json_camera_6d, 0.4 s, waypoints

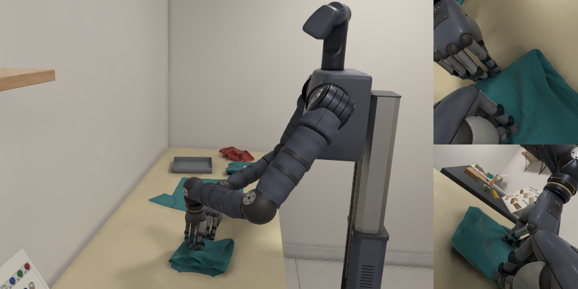R -20 337 1532, -18 96 -22, -27 -26 -93, 0, tips 13 46 123, 22 48 125, 4 49 125, -12 47 122, -28 49 109. L -61 349 1426, -8 99 -13, -13 -14 -98, 0, tips 16 -53 120, 24 -49 125, 6 -46 125, -12 -47 122, -28 -49 109. Base. Camera 726, 3 -97 -24
{"right": {"position": [-0.020, 0.337, 1.532], "rotation": [0.945, 0.103, -0.310, -0.275, -0.262, -0.925], "gripper": 0.000, "thumb": [0.013, 0.046, 0.123], "index": [0.022, 0.048, 0.125], "middle": [0.004, 0.049, 0.125], "ring": [-0.012, 0.047, 0.122], "little": [-0.028, 0.049, 0.109]}, "left": {"position": [-0.061, 0.349, 1.426], "rotation": [0.988, 0.066, -0.141, -0.131, -0.138, -0.982], "gripper": 0.000, "thumb": [0.016, -0.053, 0.120], "index": [0.024, -0.049, 0.125], "middle": [0.006, -0.046, 0.125], "ring": [-0.012, -0.047, 0.122], "little": [-0.028, -0.049, 0.109]}, "base": [0.000, 0.000, 0.000]}

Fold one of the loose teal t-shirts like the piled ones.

{"right": {"position": [-0.019, 0.337, 1.531], "rotation": [0.945, 0.102, -0.310, -0.275, -0.261, -0.925], "gripper": 0.000, "thumb": [0.019, 0.070, 0.110], "index": [0.019, 0.031, 0.117], "middle": [0.005, 0.042, 0.121], "ring": [-0.012, 0.047, 0.122], "little": [-0.028, 0.049, 0.109]}, "left": {"position": [-0.077, 0.355, 1.408], "rotation": [0.985, 0.068, -0.159, -0.148, -0.141, -0.979], "gripper": 0.000, "thumb": [0.018, -0.069, 0.111], "index": [0.019, -0.034, 0.118], "middle": [0.005, -0.039, 0.120], "ring": [-0.012, -0.047, 0.122], "little": [-0.028, -0.049, 0.109]}, "base": [0.000, 0.000, 0.000]}
